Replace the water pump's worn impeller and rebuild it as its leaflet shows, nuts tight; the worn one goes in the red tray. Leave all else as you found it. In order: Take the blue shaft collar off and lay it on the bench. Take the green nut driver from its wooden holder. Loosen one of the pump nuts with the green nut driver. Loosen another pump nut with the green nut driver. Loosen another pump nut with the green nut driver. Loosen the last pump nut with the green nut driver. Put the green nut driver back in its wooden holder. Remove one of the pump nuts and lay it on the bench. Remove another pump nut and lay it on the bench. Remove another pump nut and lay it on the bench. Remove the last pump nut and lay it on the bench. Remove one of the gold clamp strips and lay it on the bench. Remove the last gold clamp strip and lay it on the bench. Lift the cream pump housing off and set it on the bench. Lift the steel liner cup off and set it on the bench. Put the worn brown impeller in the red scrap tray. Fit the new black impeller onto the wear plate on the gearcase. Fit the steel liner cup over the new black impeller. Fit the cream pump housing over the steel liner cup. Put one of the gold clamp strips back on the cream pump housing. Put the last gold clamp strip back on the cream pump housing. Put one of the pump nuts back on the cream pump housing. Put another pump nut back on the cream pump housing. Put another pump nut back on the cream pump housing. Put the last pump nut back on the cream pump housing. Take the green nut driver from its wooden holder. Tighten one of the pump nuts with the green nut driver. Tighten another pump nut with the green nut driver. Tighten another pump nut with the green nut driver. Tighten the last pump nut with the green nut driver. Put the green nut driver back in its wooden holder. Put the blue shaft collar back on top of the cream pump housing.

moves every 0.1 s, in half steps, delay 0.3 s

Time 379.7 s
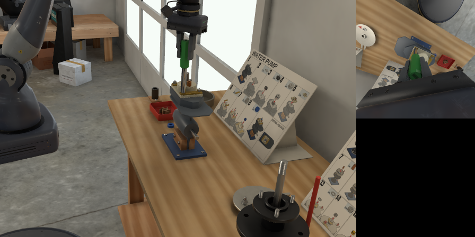C526 R507592547500600500419500558026e424522537

R498484500498512500500
R498486500500450500500
R500492498502406500500
R500498498502386500500
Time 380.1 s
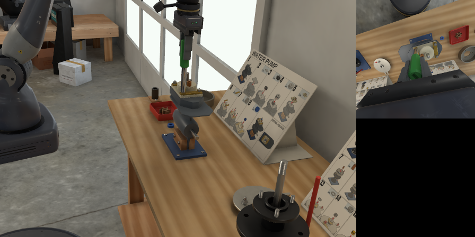C526 R507591547500600500467500594026e424522537

R500498498502382500500
R500498498500382500500
R500498498500382500500
R500498500502384502500
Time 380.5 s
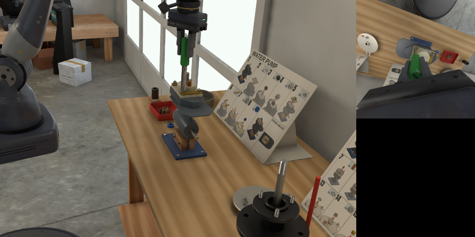C526 R507590547500600500415500553026e424522537

R498498500502382502500
R498498500502382500500
R498498500500384500500
R500498500500384500500
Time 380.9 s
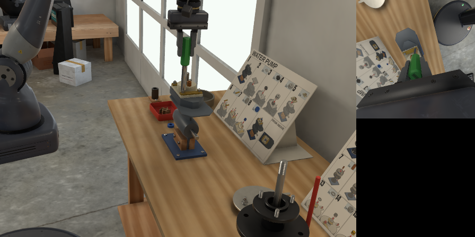C526 R508590547500600500405500467026e424522537

R500498500502382500500
R498498500502382500500
R498498500500384500500
R498498500500382500500
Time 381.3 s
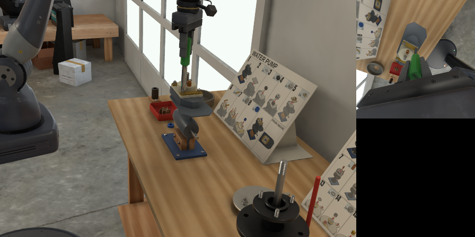C526 R508590547500600500465500406026e424522537

R498498500500382502500
R498498500502382502500
R498498500502382500500
R496498499502382500500
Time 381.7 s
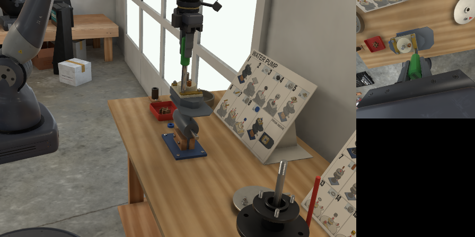C526 R508590547500600500549500413026e424522537

R496498499500382500500
R498498498500382500500
R498498500502384500500
R498498498502382500500
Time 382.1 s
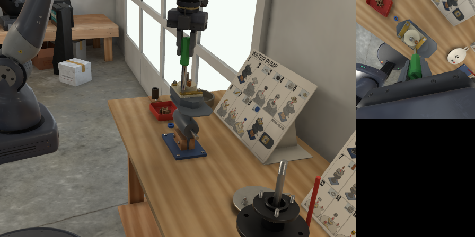C526 R507590547500600500599500484026e424522537

R498498498502390500500
R498498498500430500500
R498498498500474500500
hold
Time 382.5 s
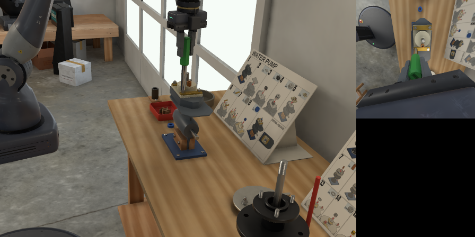C526 R507590547500600500577500564026e424522537

hold
R500500500
R500504500
R500508500
R498510498500508500500
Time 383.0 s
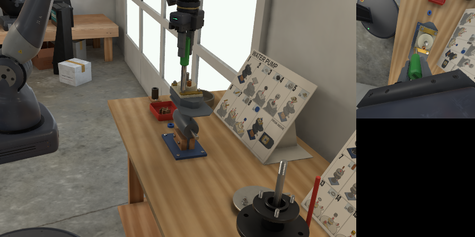C526 R507590547500600500561500579026e424522537

R498506498500546500500
R498500500500590498500
R498498500498612498500
R500498500498614500500
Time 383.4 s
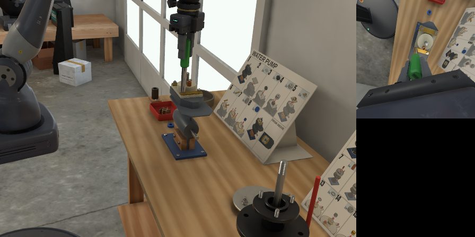C526 R507592547499600500563500578026e424522537

R500498500500612500500
R500498498500614500500
R500498498500614498500
R500498498498616500500
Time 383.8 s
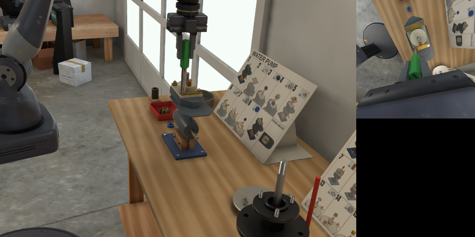C526 R508592547500600500599500514026e424522537

R500498498498616500500
R498498498498616498500
R498498498498614498500
R500498498500612500500
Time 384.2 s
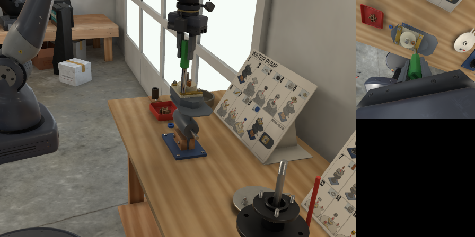C526 R508592547500600500583500444026e424523537

R500498498500616500500
R498498498498616498500
R498498498498612498500
R498498498500614498500
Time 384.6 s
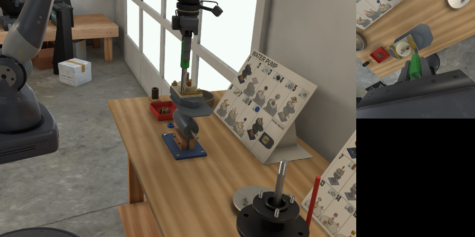C526 R508592547500600500501500400026e424523537

R498498498500616500500
R498498498500614500500
R498498498498614500500
R498498498498612498500
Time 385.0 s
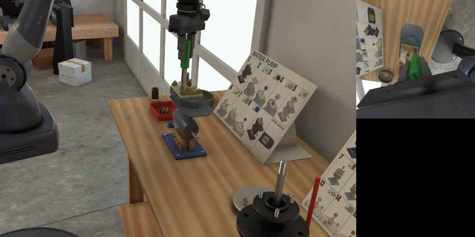C526 R508592547500600500425500434026e424522537

R498498498498604498500
R498498498500594498500
R498498498498582500500
R498498500498570500500
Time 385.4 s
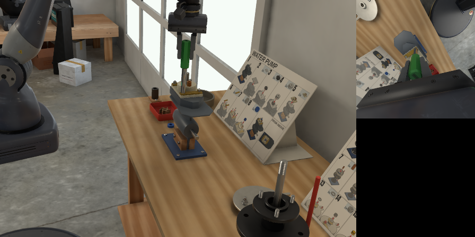C526 R508592547500600500401500512026e424522537

R498498500498564500500
R498498498500556500500
R498498498500536500500
hold
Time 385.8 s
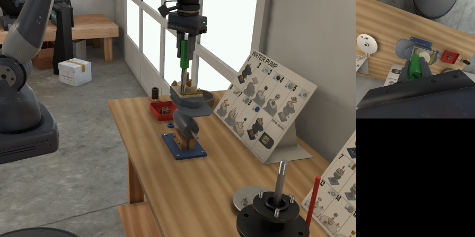C526 R507592547500600500426500567026e424522537

hold
R498498498500496500500
R498496498500488500500
R498490500500488500500
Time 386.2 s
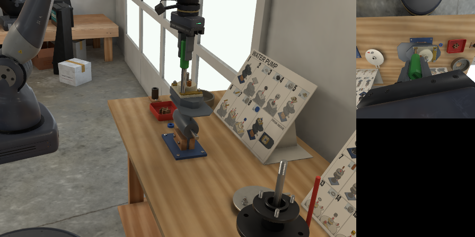C526 R507592547500600500445500583026e424522537

R498482500500490500500
R498482500500468500500
R496486501500440500500
R493488505500414500500
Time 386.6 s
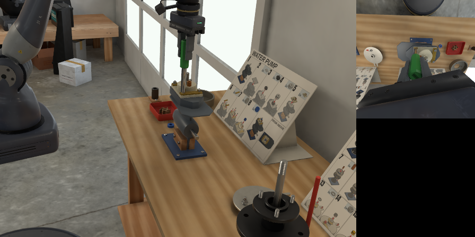C526 R507592547500600500440500580026e424522537

R489488510502396500500
R488488512502388502500
R488490516500388502500
R489490522502386500500
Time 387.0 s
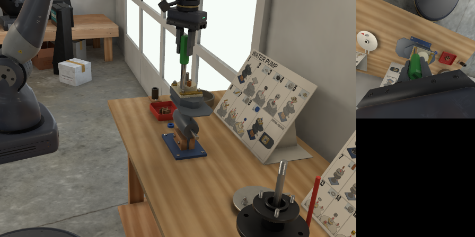C526 R507589548500600500413500550026e423522537

R490490524502386500500
R494490527502386500500
R500492528500386500500
R505492532500384500500
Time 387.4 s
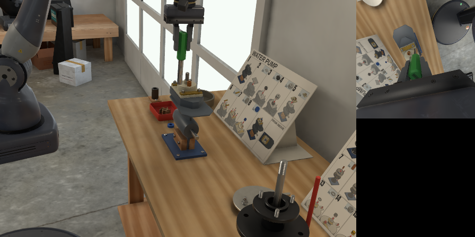C526 R504587551500600500405500468026e421521538

R507494533502386502500
R511496533502388502500
R515496532502386500500
R517496530502384500500
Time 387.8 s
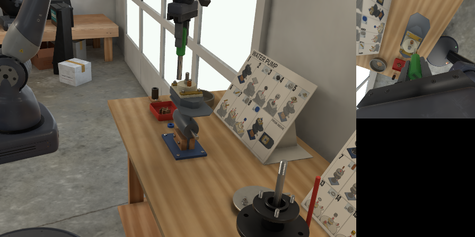C526 R504585558500600499462500407026e421521540

R518500528500384500500
R520504525500386500500
R517504522502386500500
R515506516502388500500
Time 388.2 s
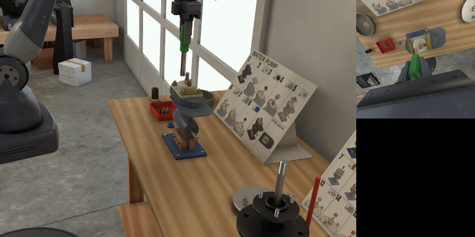C526 R508585565500600500545500411026e426524544

R512508512502388500500
R509510509500386500500
R505510505500390500500
R502510502502402500500
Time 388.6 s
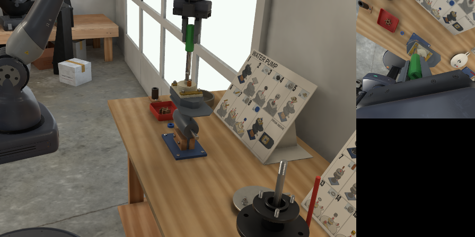C526 R512586570500600500597500475026e430528546

R500508500502426500500
R500504498500460500500
R498500498500486500500
hold
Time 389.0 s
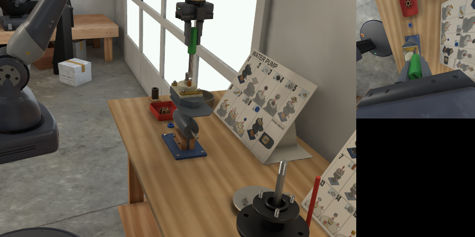C526 R514589572500600500585500552026e432529547

hold
hold
hold
R498502500
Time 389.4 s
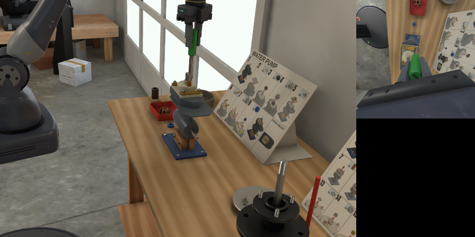C526 R514590572500600500574500567026e432529547

R498506500
R498508500
R498508498500506500500
R498506498500544500500
R500502500500588498500
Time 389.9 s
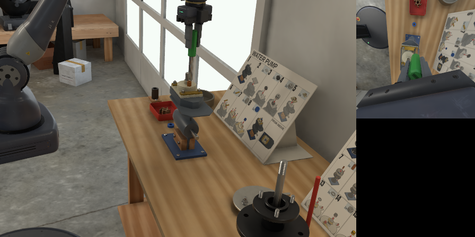C526 R514591572500600500575500567026e432529547

R500498500500606500500
R500498500500610500500
R500498500500612498500
R498498500500612498500
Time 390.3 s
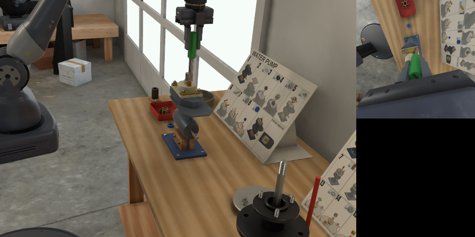C526 R514592572500600500596500529026e432529547

R500498498500610498500
R500498498500610500500
R500498498500612500500
R500498498500612498500
